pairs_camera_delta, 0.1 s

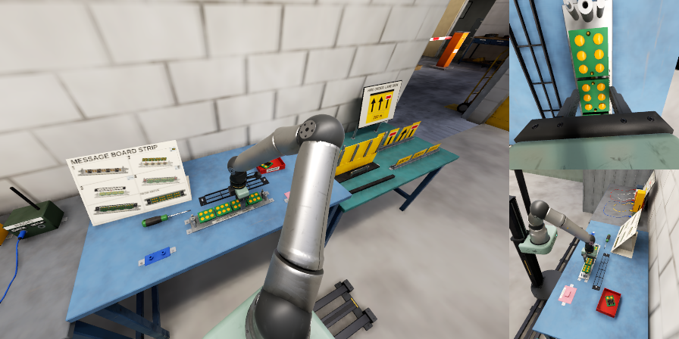R -67 151 850, 0 74 67, 43 61 -67, 55. Base. Camera 714, 0 -75 -66

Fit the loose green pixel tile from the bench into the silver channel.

position x=+0 y=+1 z=+2 grip=-10 | base forward=+0 left=+0 turn_left=+0.0
